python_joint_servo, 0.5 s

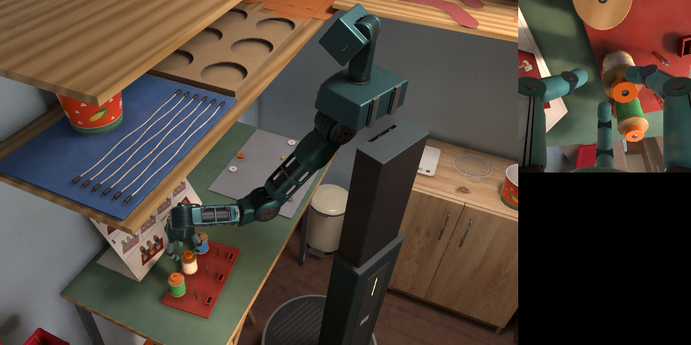R joints -71 37 70 -41 -101 -104, 310 445 984, 0 -1 -100, -96 27 0, 49, tips 0 -31 152, 31 18 153, -27 15 152. Torso joints 794. Base. Camera -610 916 2223, 56 -50 -66, -66 -75 1
arm.servo_j([-1.240, 0.637, 1.223, -0.713, -1.758, -1.810])
arm.gripper.move(0.049)
arm.move_thumb(0.000, -0.031, 0.152)
arm.move_index(0.031, 0.018, 0.153)
arm.move_middle(-0.027, 0.015, 0.152)
torso.move(0.794)
base.move(0.000, 0.000, 0.000)

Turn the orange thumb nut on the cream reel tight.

arm.servo_j([-1.320, 0.568, 1.362, -0.734, -1.849, -1.787])
arm.gripper.move(0.046)
arm.move_index(0.026, 0.015, 0.152)
arm.move_middle(-0.027, 0.016, 0.152)
